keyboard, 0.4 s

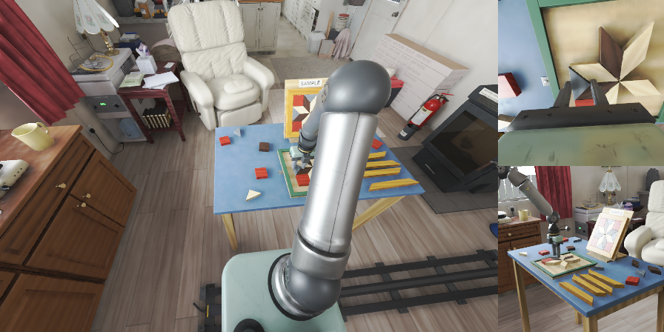R 236 648 514, -1 100 1, 99 1 11, 37. Base. Camera 689, 0 78 62, 100 0 0

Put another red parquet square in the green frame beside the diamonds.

> z15
